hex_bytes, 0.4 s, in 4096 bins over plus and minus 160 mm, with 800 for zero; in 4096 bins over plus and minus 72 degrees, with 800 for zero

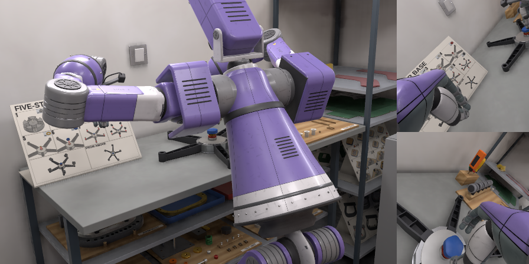R 38 472 1679, 0 100 0, 51 0 86, 54, tips 15 12 124, 24 81 125, 6 81 125, -10 40 66. L -317 360 1325, 0 100 0, 21 0 -98, 0, tips 14 -41 123, 22 -50 125, 4 -50 125, -13 -51 122. Base. Camera 582, -1 29 96, 100 4 0

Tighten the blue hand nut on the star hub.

8087F68B48027FE2D1701800800800800800800800800800800800800800800800800800800FFF800800800800800800800800800800800800800800800
